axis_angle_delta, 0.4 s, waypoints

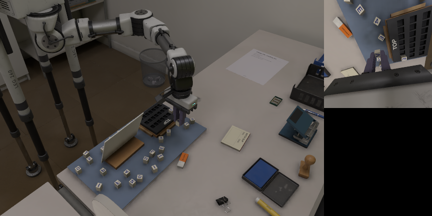R 797 77 828, 1 0 -100, -99 13 -1, 15. Camera 1153 -535 1494, -44 62 -65, 81 58 1

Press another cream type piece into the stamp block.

position: -7.1 -4.2 0.8; rotation: -0.04 0.07 1.00 1.9; gripper: 0.0
